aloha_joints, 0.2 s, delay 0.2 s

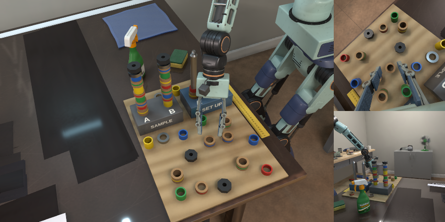R joints -1 48 29 102 -17 20 -31, 531 291 85, 15 33 -93, 91 -41 0, 52. Torso joints 381. Camera 767 851 834, -12 -67 -74, -96 26 -8
[-0.024, 0.830, 0.509, 1.776, -0.295, 0.350, -0.544, 0.38, 0.381]

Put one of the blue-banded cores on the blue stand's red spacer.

[-0.033, 0.845, 0.497, 1.774, -0.300, 0.334, -0.541, 0.38, 0.381]
